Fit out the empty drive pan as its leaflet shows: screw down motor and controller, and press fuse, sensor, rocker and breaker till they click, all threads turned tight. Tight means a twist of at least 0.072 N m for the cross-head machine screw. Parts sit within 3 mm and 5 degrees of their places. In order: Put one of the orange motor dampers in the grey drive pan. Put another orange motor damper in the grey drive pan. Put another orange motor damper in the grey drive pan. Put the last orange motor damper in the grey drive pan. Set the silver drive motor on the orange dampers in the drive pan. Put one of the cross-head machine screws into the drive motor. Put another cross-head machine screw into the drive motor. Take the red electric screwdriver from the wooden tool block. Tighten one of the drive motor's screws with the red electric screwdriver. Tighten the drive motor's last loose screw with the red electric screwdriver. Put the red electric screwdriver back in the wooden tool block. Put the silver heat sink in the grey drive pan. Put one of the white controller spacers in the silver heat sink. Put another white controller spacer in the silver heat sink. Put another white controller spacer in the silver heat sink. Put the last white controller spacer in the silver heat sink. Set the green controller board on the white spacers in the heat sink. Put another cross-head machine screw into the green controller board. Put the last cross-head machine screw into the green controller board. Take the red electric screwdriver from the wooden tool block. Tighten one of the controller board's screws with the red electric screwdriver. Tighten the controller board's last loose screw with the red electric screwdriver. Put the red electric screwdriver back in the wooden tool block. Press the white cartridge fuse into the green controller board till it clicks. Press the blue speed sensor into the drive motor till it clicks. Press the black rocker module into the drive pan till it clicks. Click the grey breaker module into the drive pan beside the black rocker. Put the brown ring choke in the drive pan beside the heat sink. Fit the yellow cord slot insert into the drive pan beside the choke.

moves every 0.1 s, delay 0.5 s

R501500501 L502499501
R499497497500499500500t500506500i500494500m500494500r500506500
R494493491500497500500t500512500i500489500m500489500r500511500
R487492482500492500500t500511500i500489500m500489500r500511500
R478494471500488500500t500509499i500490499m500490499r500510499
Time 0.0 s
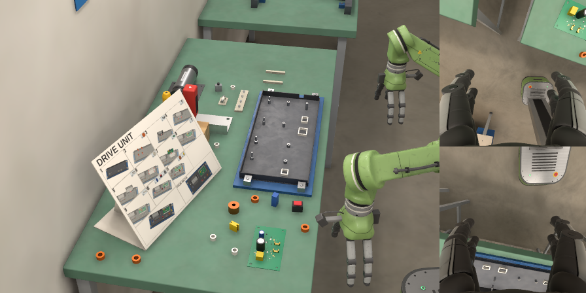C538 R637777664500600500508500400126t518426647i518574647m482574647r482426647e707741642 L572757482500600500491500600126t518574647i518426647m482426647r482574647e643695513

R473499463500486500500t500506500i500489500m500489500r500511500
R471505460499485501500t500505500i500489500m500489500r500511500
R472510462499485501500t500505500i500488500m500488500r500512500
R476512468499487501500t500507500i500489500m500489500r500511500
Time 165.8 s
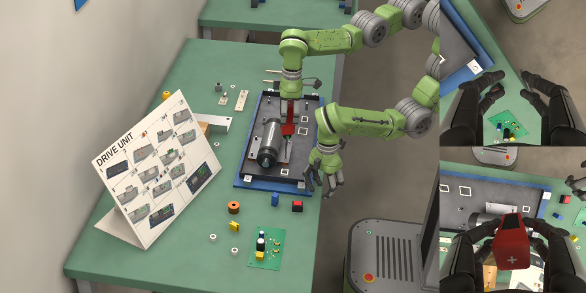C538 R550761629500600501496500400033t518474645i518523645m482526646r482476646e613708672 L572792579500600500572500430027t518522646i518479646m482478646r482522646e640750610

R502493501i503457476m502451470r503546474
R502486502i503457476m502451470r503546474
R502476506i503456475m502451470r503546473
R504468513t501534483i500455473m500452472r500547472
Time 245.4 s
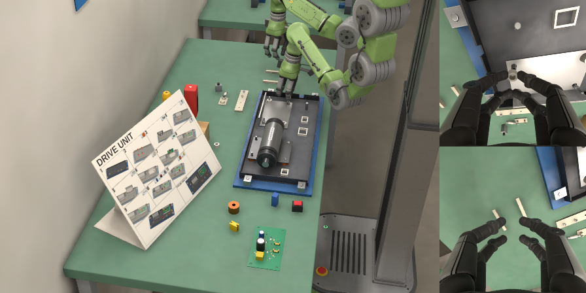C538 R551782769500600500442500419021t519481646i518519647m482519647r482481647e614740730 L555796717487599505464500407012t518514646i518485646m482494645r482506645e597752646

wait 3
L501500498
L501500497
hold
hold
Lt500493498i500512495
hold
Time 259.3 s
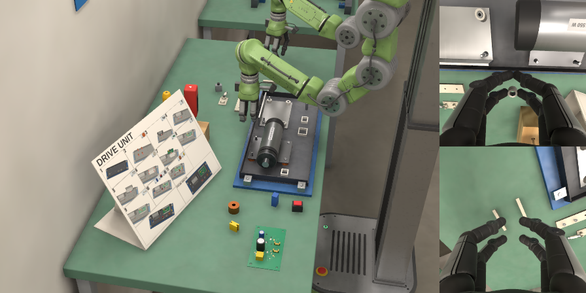C538 R551782769500600500442500419021t519481646i518519647m482519647r482481647e614740730 L528790675500600500481500402000t518507646i518494646m482485646r482515646e589749636

L505504503
hold
hold
hold
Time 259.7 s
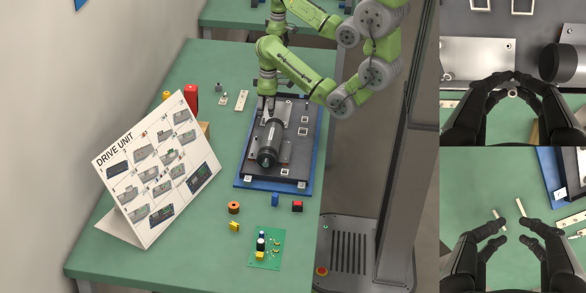C538 R551782769500600500442500419021t519481646i518519647m482519647r482481647e614740730 L538793682499600499481499402000t518507646i518494646m482485646r482515646e595752635

hold
hold
L501500499
hold
hold
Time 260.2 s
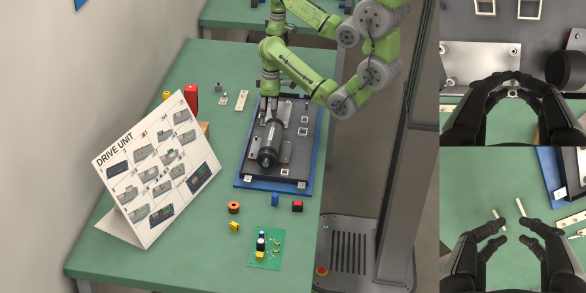C538 R551782769500600500442500419021t519481646i518519647m482519647r482481647e614740730 L539794683500600500481500402000t518507646i518494646m482485646r482515646e596752635

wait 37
L501500500
L501502500
L501505500
L501505499
L501505499
L500505499
L501505499
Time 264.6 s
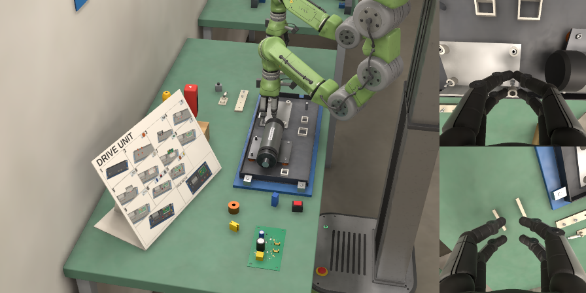C538 R551782769500600500442500419021t519481646i518519647m482519647r482481647e614740730 L539795683500600500481500402000t518507646i518494646m482485646r482515646e596752635

L501505499
L501505499
L501505499
L500505500
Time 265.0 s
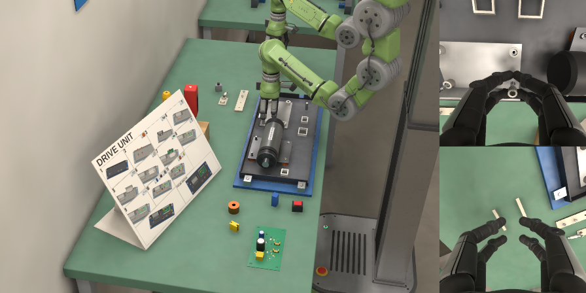C538 R551782769500600500442500419021t519481646i518519647m482519647r482481647e614740730 L539797683500600499481500402000t518507646i518494646m482485646r482515646e596753635

L500505499
L501505499
L501505499
L501504499
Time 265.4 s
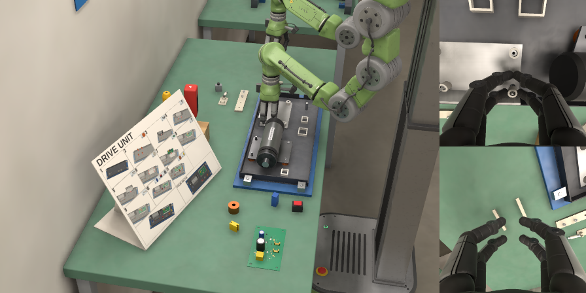C538 R551782769500600500442500419021t519481646i518519647m482519647r482481647e614740730 L539800683500600500481500402000t518507646i518494646m482485646r482515646e597753634

hold
hold
hold
hold
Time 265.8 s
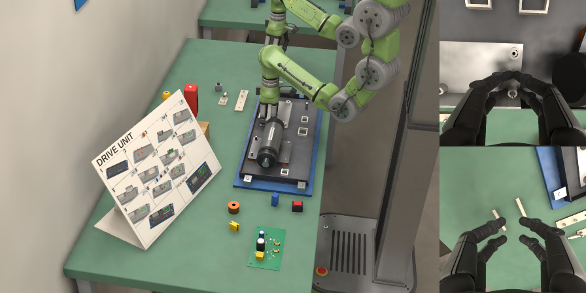C538 R551782769500600500442500419021t519481646i518519647m482519647r482481647e614740730 L539802683500600500481500402000t518507646i518494646m482485646r482515646e597754634

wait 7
Lt500501500i500500499m500503499r500497499
Lt500507501i500493501m500499500r500501500
Lt500511501i500489501m500497500r500503500
Li500489501m500496500r500503500
Lt500507500r500503500
Lt500502500i500494501m500497501
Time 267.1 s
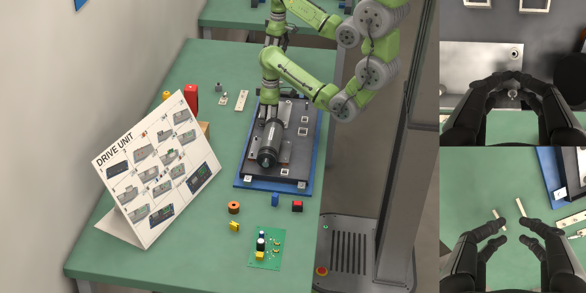C538 R551782769500600500442500419021t519481646i518519647m482519647r482481647e614740730 L539803683500600500481500402000t518507646i518493646m482485646r482515646e597754634

Lm500497501r500501500
Li500496501
Li500496501m500497501
hold
